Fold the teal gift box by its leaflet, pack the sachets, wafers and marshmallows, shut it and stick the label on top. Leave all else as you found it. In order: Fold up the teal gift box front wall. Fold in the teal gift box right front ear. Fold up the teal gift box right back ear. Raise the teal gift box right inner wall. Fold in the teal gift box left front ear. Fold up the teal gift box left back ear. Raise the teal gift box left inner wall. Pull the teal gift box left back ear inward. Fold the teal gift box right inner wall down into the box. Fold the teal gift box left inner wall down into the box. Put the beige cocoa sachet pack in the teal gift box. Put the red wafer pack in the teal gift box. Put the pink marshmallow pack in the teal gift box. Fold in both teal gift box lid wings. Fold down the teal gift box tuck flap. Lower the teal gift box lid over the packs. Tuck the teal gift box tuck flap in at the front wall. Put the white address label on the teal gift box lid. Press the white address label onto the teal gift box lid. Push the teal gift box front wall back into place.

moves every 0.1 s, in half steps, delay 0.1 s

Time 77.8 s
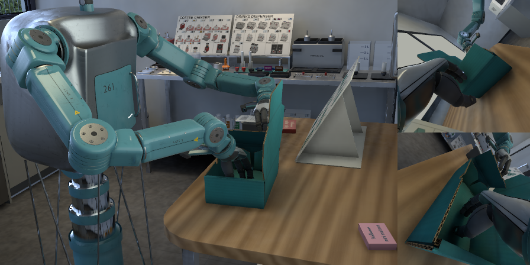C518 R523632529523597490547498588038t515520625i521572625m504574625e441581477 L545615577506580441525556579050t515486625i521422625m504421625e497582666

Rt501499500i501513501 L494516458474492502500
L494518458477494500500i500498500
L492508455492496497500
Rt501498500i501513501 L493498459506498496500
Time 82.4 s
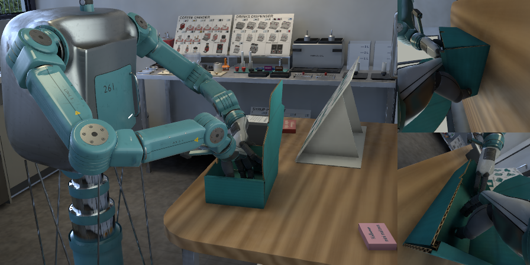C518 R523632530523597491547497588043t515517624i521574626m504574625e441581477 L541627563571567476531501595017t516465622i521432625m504435624e495584665

Rt502501500 Li499514497m500504499
Lt502487496m500505499
Rt502501500 Lt502486495i499516496m501506498
Rt502502500 Lt503485494m501507498
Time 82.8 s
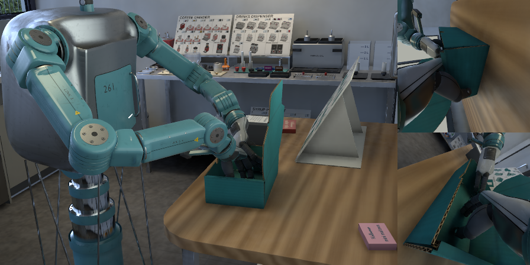C518 R523632530523597490547498588042t515517624i521575625m504574625e441581477 L541627564571567476531501595015t515464622i521433625m504436624e495584665

Lt503484494i500517495
Lt503483494m500507498
Rt502503501 Lt503482493i499517494
Lt503481492i499518494m500507497
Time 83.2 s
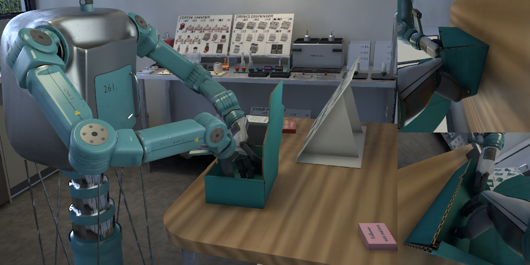C518 R523632530523597490547498588042t515517624i521575625m504574625e441581477 L541627564571567477531501595012t515463622i522435625m505437624e495584665

Rt503503501i501499501 Lt504480492i499519494m500508497
Rt503503500
Lt504478491i498519493m500509497
Lt505477490i498520492
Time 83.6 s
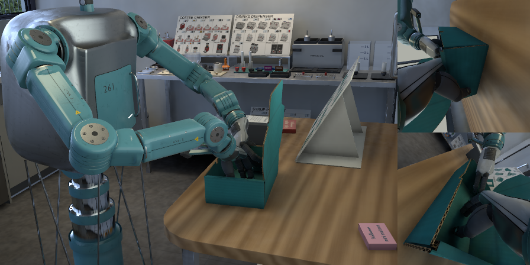C518 R523632530523597490547498588042t515518625i521575626m504574625e441581477 L541627564571567477531500595010t515462622i522436625m504438624e495584665

Rt503504499 Lt505476489i498521492m500510496
Ri501498500
L504510499t505480492i500518494m500509497
Rt502503500 L504520499t505483494i501515495m501507498
L504526499t505485495i501513496m501506498
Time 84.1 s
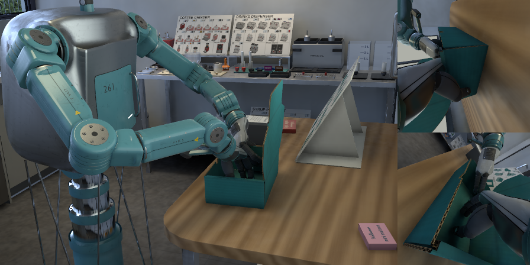C518 R523632530523597490547498588040t516519624i521575625m504574625e441581477 L541628564571567477531500595009t514462622i520437625m504438625e495584665

L504530499t505487496i500511496m501505498
L504532499t503488496
L504536501t503488496i499508497m500502499
Ri501497500 L504538501t503488496i499506498
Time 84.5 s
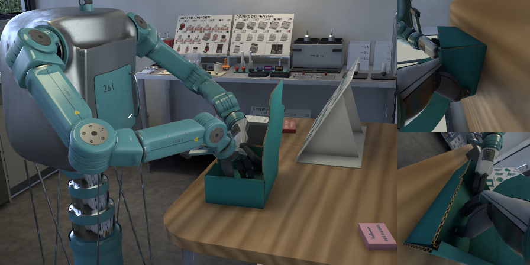C518 R523632530523597490548498588040t515520624i521575625m504574625e441581477 L541628564571567477530501595007t514463623i521442624m505441624e495585664

L504542501t503489497
Rt501502500 L504544501
L504546501i500503499
hold
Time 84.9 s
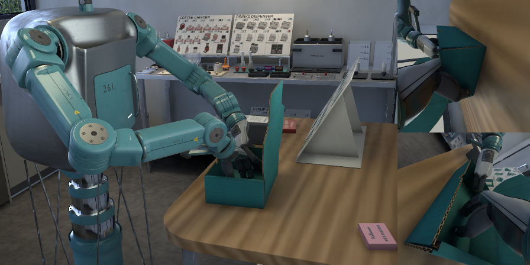C518 R523632530523597490548498588040t515520624i521575625m504574625e441581478 L541630564569569478530501596006t512465623i520444623m505442623e495585663

Ri501496500 L505540504t505488496
hold
hold
L506526502499502496500t503493498i500501500
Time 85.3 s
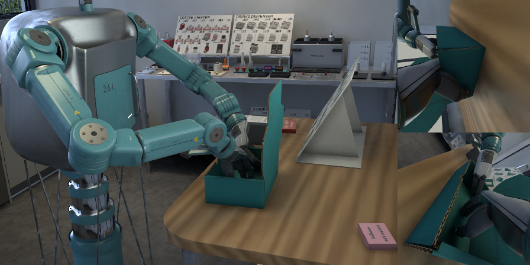C518 R523632530523597490548498588040t515520624i521575625m504574625e441581478 L541630563569569478530501596006t511465623i520445623m505442623e496585663

Rt501501499 L504514501500500500500t500499500i500501500
Ri501496500 L504508499t500501500i500499500m500499500
Ri501496500 L504502499t500502500i500499500m500498500
Rt501501500 L504498499t500502500i500498500m500497500
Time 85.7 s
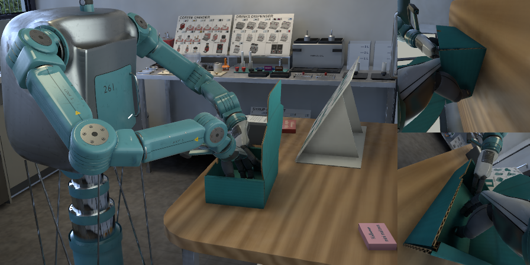C518 R523632530523597490548498588040t515520624i521574625m504574625e441581477 L541630564567571480529500596008t511466623i520444623m505442623e496584663

L502494501t500499500i500501500m500499500
L492476504t500504500i500496500m500496500
R494522492t501497501i501500501m500504500 L478458507t502511501i500487501m500489502
R494494492t501496501i501502501 L471448509t503516501i500478501m500485502
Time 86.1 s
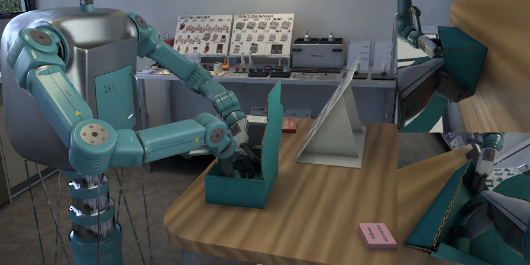C518 R523632530523597490548497588039t515520624i521574625m504574625e441581477 L540627564568570479529501596012t511467623i520441624m505440623e496584665

R494460492t501494501i501502501 L468442512t503503501i501494502m500497502
R491424495t499497500i501502500 L465432515t502503500i501496500m500497500
R484408492i499502499 L464428524497498501500t501502500m500498500e505470529
R479406488i499502499 L484452545495486507500t501509500i500492500m500490500
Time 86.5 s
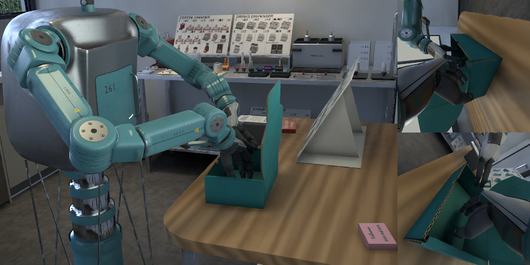C518 R522624529522597489548500588047t516515625i522576626m504578625e441578475 L533614567569569478530501596033t514477624i521428626m505430625e495580670

R477406481t499499500i499503500m500502500 L509482565495474515500t501514500i500487500m500486500
R469416466498502499500t500493500i500508500m500507500e480456459 L523498576493470519500t500517500i500483500m500483500
R461428446499504497500t500488500i500513500m500512500 L524498578492470518500t500515500i500486500m500486500
R456444430498506495500t500483500i500516500m500516500 L522498577492468518500
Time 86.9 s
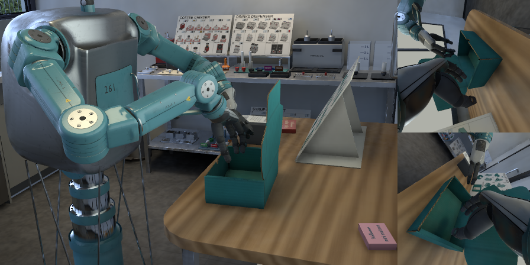C518 R516604524522597488548500588052t515514625i521580626m504581625e439569467 L533608580565575486514507599060t515490624i521415625m504416625e492574680

R455454421496506494500t500484500i500515500m500516500 L522498577492468518500
R456458419496506494500 L523498580492468518500
R457460422496504494500 L523498580492468518500
R461464429498504495500i500501500 L524498578492468516500
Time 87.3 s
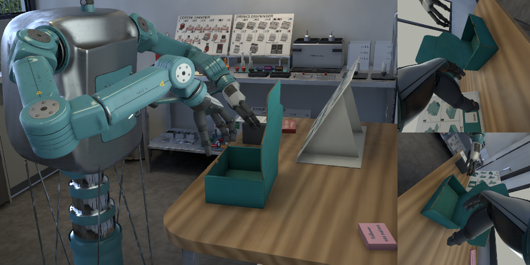C518 R507592508526595484552500585089t515495625i521599626m504599625e425562457 L538607597556583495489514598077t515500624i521407625m504407625e486566692

R468470440497504497500 L524496578494468517500
R481484464 L526496579493470519500
L525498581492470518500
L523498580492468518500
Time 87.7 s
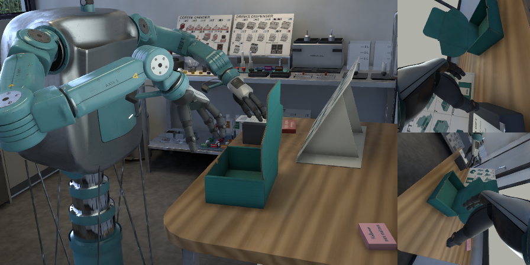C518 R500586495529594481554500584092t515493625i521600626m504600625e414557452 L542607615545589502465516592078t515500624i521407625m504407625e481554700

L525498581492468518500
L525498581493468519500
L524500582493468519500
L525502587492470518500
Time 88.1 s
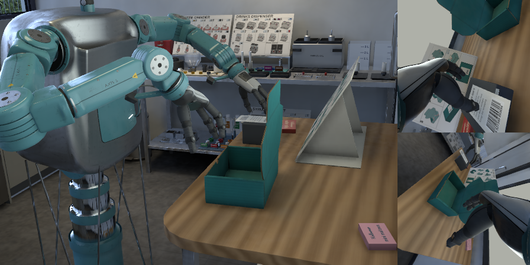C518 R500586495529594481554500584092t515493625i521600626m504600625e414557452 L547606632531595505442515580078t515500624i521407625m504407625e477540704

L526504589492470518500
L527508592492468516500
L528510596494468517500
L529512601493468519500
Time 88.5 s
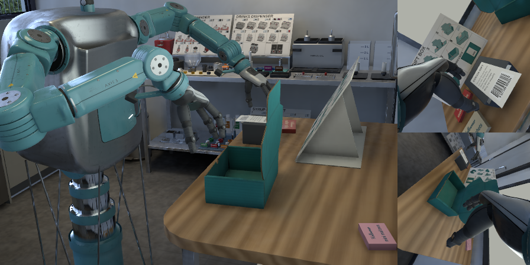C518 R500586495529594481554500584092t515493625i521600626m504600625e414557452 L552607651517598504423510563078t515500624i521407625m504407625e475530704

L529514601492470518500
L524514589492474516500
L520510570494478513500
L512506540497486508500
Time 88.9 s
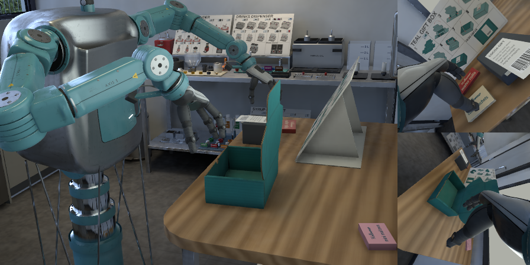C518 R500586495529594481554500584092t515493625i521600626m504600625e414557452 L558610672503600501410502544078t515500624i521407625m504407625e475530704

L504502514
L499500502
hold
hold
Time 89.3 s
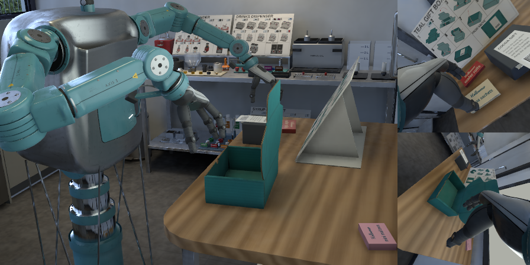C518 R500586495528594481554500584092t515493625i521600626m504600625e414557452 L559611677500600499408500539078t515500624i521407625m504407625e475531704

hold
R500498500 L500498500
R497498501
L498498499
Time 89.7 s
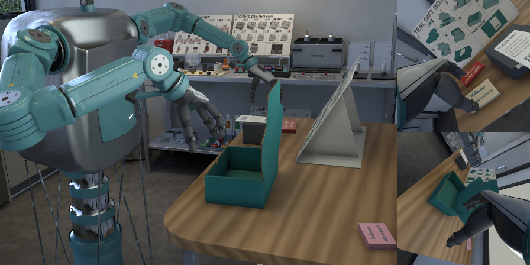C518 R500586495528594481554500584092t515493625i521600626m504600625e414557452 L559611678500600500408500539078t515500624i521407625m504407625e475531704

hold
hold
hold
L501524498
L499546497
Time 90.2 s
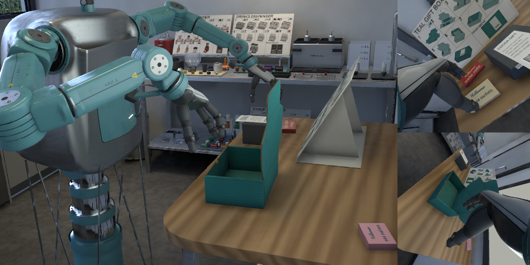C518 R500586495528594481554500584092t515493625i521600626m504600625e414557452 L559610678500600500408500539078t515500624i521407625m504407625e475531704

L499558497
L499558497
L499556497
L500550500t500497500i500503500m500503500
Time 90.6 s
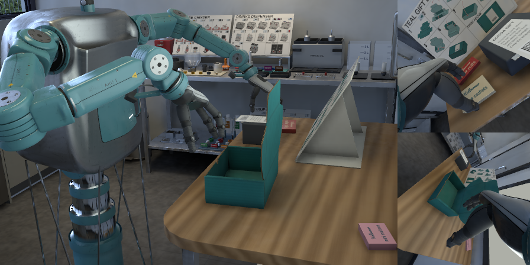C518 R500586495528594481554500584092t515493625i521600626m504600625e414557452 L559622677499600499408500539078t515500624i521407625m504407625e477539704

L500546500t500495500i500505500m500505500
L500540500i500505500
L499524502t500498500i500501500m500501500
Lt500494500i500504500m500502500
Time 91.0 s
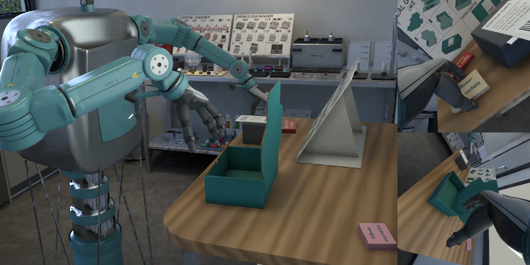C518 R500586495528594481554500584092t515493625i521600626m504600625e414557452 L559632677499600499408500539070t515496624i521411625m504411625e477547703

Lt500498500i500501500m500501500
Lt500494500i500505500m500503500
Lt500497500i500504500m500504500
Lt500496500i500505500m500505500
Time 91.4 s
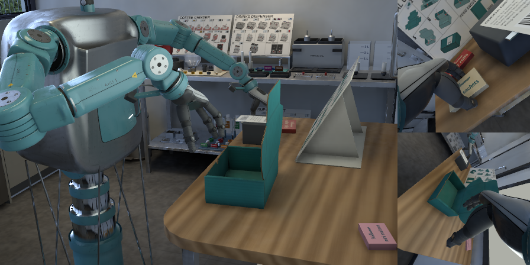C518 R500586495528594481554500584092t515493625i521600626m504600625e414557452 L559633677500600500408500539064t515492624i521414625m504413625e477548703

Lt500496500i500505500m500505500
Lt500496500i500505500m500505500
Lt500501500i500499500m500505500
Lt500498500i500501500m499500500
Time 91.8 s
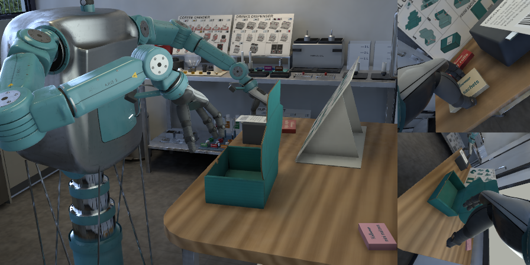C518 R500586495528594481554500584092t515493625i521600626m504600625e414557452 L559633677500600500408500539055t515489625i521419625m505419625e477548703

Lt500492500i500504500m500501500
Lt501486499i500508499m500502499
Lt501486499i500508499m500504499
L500496500t501486498i499510499m500505499
L500476500
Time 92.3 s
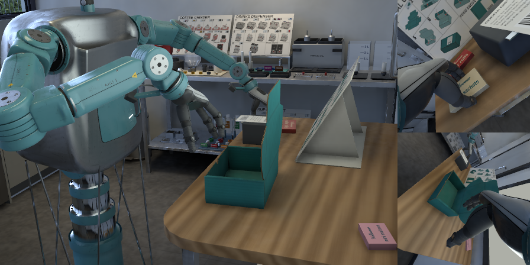C518 R500586495528594481554500584092t515493625i521600626m504600625e414557452 L558633677500600500408500539054t515488625i521419625m504419625e477548703

L500452500m500505499
L500430500
L500420500
L501422498
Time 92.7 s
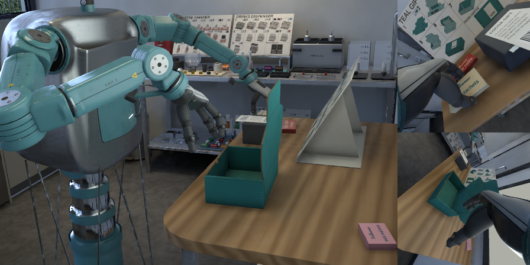C518 R500586495528594481554500584092t515493625i521600626m504600625e414557452 L558623677500600500408500539053t515488624i521419625m504419625e477540704

L501432498
L502458501
hold
L500500500
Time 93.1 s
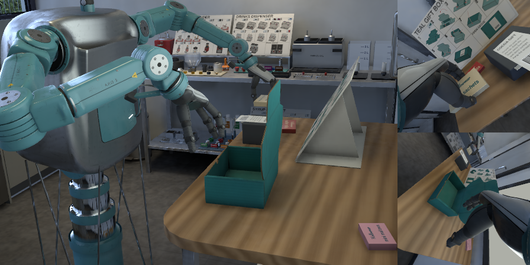C518 R500586495529594481554500584092t515493625i521600626m504600625e414557452 L559610677500600500408500539053t515488624i521420625m504419625e475530704

hold
L498500495
L490498463500498500500
L481494428t499486498i500509499e500498500
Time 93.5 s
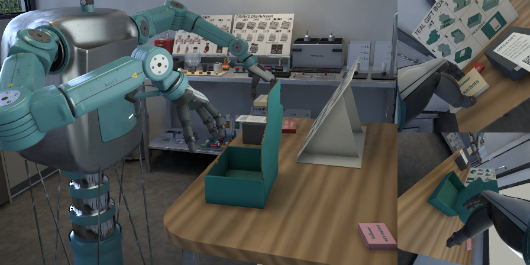C518 R500586495528594481554500584092t515493625i521600626m504600625e414557452 L558610676500600500408500539053t515488624i521420625m504419625e475530704

L473494406
L471494399500498500500
L471494399
L473492400500498500500
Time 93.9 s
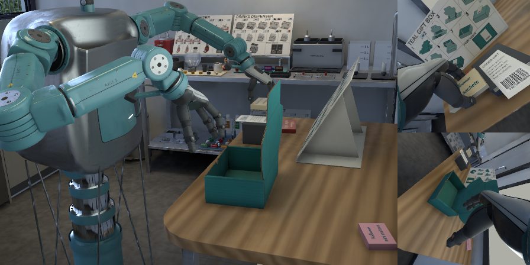C518 R500586495528594481554500584092t515493625i521600626m504600625e414557452 L553609658499600500407499538053t514488624i521420625m504419625e476532704

L474494398500498500500
L472494397498498499500
L471492399498498499500t502486499
L471494399500498500500
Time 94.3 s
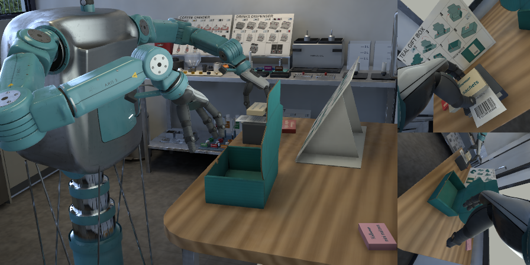C518 R500586495528594481554500584092t515493625i521600626m504600625e414557452 L547607636500600500407500536053t514488624i521420625m504419625e479547702

L474496398500498500500
L474496398500498500500
L474496398e547570419
L474498398e545560412
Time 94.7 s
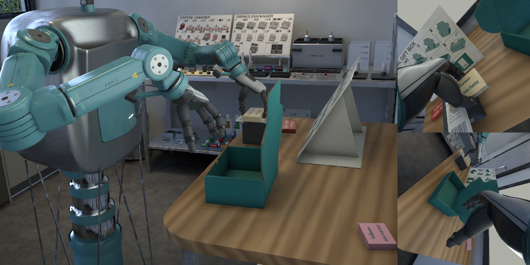C518 R500586495528594481554500584092t515493625i521600626m504600625e414557452 L541606614500600500406500534053t515488624i521420625m504419625e487568689

L474498398500498500500e542554404
L476500399e537546399
L476500399e533536397
L476500397500500500500e528528395
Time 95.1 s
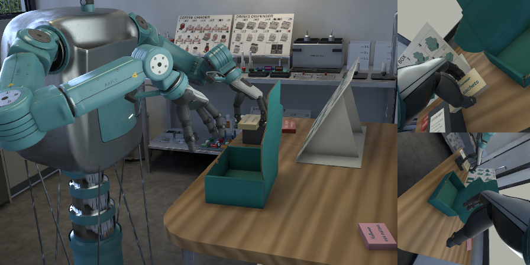C518 R500586495528594481554500584092t515493625i521600626m504600625e414557452 L536606592500600500406500533053t515488624i521420625m504419625e497580669

L478500397500498500500e522522393
L476500397e515514395
L476500399e510508398
L478500399e506502398
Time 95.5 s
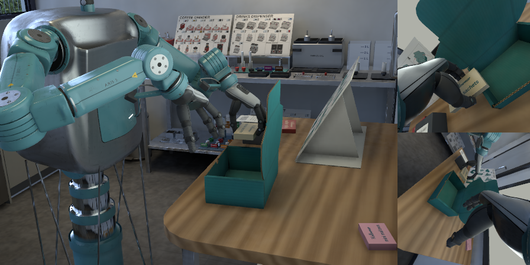C518 R500586495528594481554500584092t515493625i521600626m504600625e414557452 L531606570499600500405500532053t515488624i521420625m504419625e501585646

L478500399500498500500e499498398
L478502399e500486407
L479520412e501482429
L484542431e492494449
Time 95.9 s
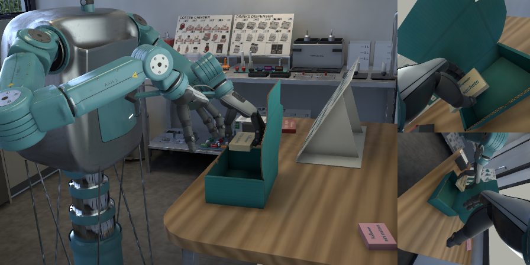C518 R500586495528594481554500584092t515493625i521600626m504600625e414557452 L526606548499600500405499531053t515488624i521420625m504419625e502584624

L492564461498500499500e483514477
L496578488e480526504
L497578501e481526512
L499568502
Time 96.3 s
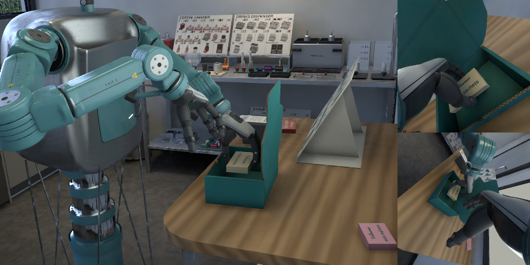C518 R500586495528594481554500584092t515493625i521600626m504600625e414557452 L524619538500600500405500531053t515488624i521420625m504419625e499585618

L502552501
L501538503t500490499i500507499m500504499
L499520502t500497500i500502500m500501500
Lt500501500i500499500m500499500
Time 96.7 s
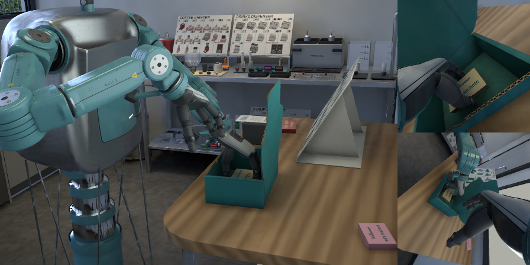C518 R500586495528594481554500584092t515493625i521600626m504600625e414557452 L524631538500600500405500531053t515488624i521420625m504419625e496589619

L500500500t500501500i500498500m500498500
Lt500501500i500498500m500498500
Lt500502500i500498500m500497500
Lt500506500i500495500m500495500
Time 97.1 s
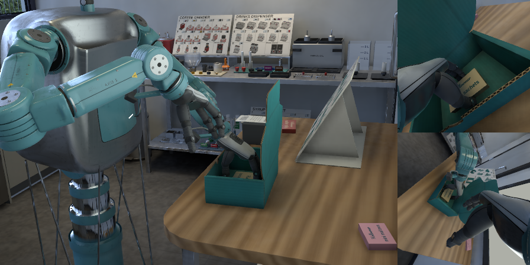C518 R500586495528594481554500584092t515493625i521600626m504600625e414557452 L524632538500600500405500531057t515490624i521418625m504417625e496589620

Li500494500m500495500
hold
Li500498500
Lt501500500
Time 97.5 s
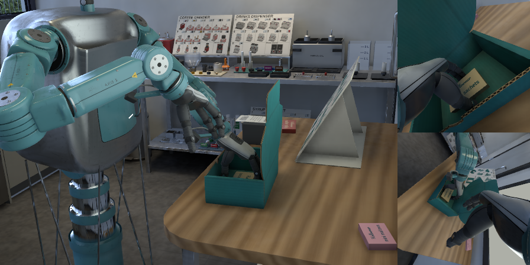C518 R500586495528594481554500584092t515493625i521600626m504600625e414557452 L524631538500600500405500531069t515495624i521411625m504412625e496589620

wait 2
L500468500
L500432500
L500408500e525470488
L501404504t500501500i500499500m500499500e527464488
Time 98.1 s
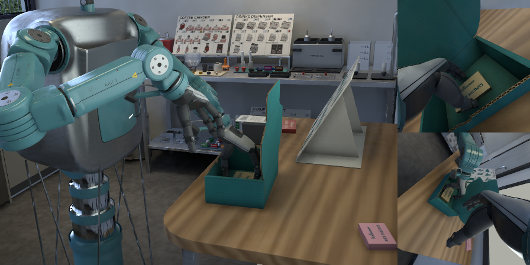C518 R500586495528594481554500584092t515493625i521600626m504600625e414557452 L524624538500600499405500531069t515495624i521411625m504412625e497588619

L507414528e526470509
L515432556500498500500e532470541
L523462582e534474573
L525488598502498501500e521488592
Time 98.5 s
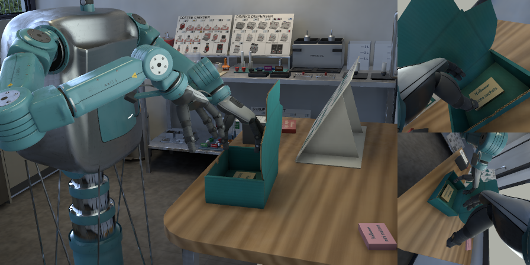C518 R500586495529594481554500584092t515493625i521600626m504600625e414557452 L525606544500600499405500531070t515496624i521411625m504411625e504581622

L524500603502498501500e508498600
L524500603e499496601
L525500604502498501500e492490603
L526500602e486484603
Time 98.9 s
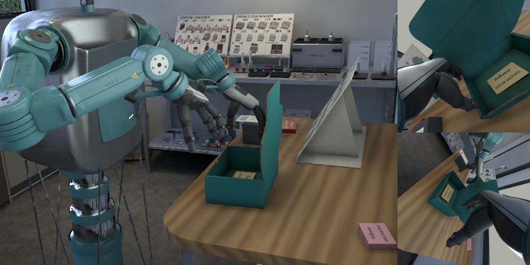C518 R500586495528594481554500584092t515493625i521600626m504600625e414557452 L530604566500600500404501529070t515496624i521411625m504411625e506579643

L529500601499496502500
L533500600
L543502597
L550502594502498501500
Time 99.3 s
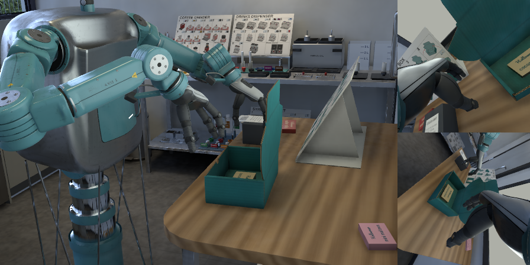C518 R500586495529594481554500584092t515493625i521600626m504600625e414557452 L537604588500600499404500527070t515496624i521411625m504411625e502575666

L556504589
L561504587500498500500
L563504587
L563502587501496498500
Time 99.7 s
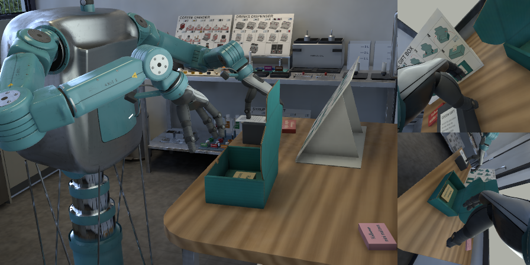C518 R500586495529594481554500584092t515493625i521600626m504600625e414557452 L549605608499600500404499527070t515496624i521411625m504411625e496568681

L561504587
L558506588500498500500
L553508590500498500500
L550510594
